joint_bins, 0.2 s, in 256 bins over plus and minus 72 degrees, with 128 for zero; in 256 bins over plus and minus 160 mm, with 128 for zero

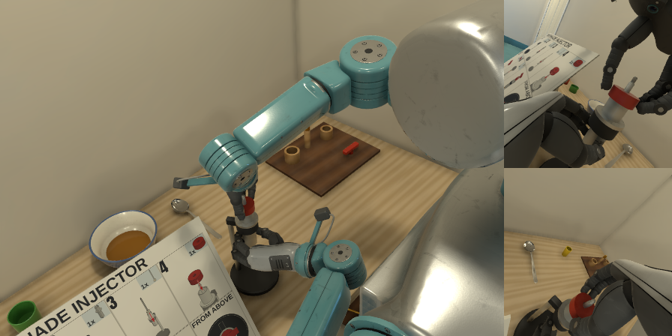R joints 98 -1 -102 83 70 -106 138, 481 -16 232, 2 1 -100, 56 -83 0, 39, tips 15 19 124, 24 73 125, 6 73 125. L joints 29 1 -74 90 129 96 -16, 475 -12 143, 89 -31 -33, -33 -94 0, 25, tips 15 -25 125, 24 -65 126, 6 -65 125. Torso joints 401. Base. Camera -16 375 857, 58 -49 -65, -71 -70 -10

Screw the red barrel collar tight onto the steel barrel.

132 141 125 150 115 148 100 121 128 127 128 128 129 128 128 129 128 128 128 128 128 128 128 128 26 128 128 128 128 128 128 128 128 128 128 128 128 128
